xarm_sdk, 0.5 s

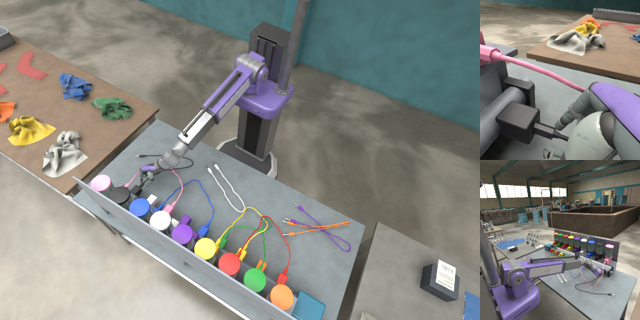R 796 -172 56, 54 2 -84, 5 -100 1, 8, tips 15 29 122, 15 67 123, 6 36 81, -9 31 75, -18 31 68. Base. Camera 1140 565 1309, -50 -26 -83, -54 84 6
arm.set_servo_cartesian([795.8, -171.9, 55.9, 179.5, -32.7, 3.4])
arm.set_gripper_position(71)
arm.move_thumb(15.2, 28.7, 121.9)
arm.move_index(15.0, 67.5, 122.8)
arm.move_middle(6.3, 35.6, 81.4)
arm.move_ring(-8.6, 30.6, 75.3)
arm.move_little(-18.3, 31.4, 68.0)
base.move(0.0, 0.0, 0.0)

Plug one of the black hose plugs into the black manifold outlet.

arm.set_servo_cartesian([753.6, -191.3, 116.2, 180.2, -32.7, -3.1])
arm.set_gripper_position(86)
arm.move_thumb(14.9, 27.8, 121.8)
arm.move_index(14.8, 67.6, 122.9)
arm.move_middle(6.3, 36.2, 87.4)
arm.move_ring(-8.5, 31.1, 77.1)
arm.move_little(-18.0, 32.3, 70.6)
base.move(-0.2, 0.0, 0.0)
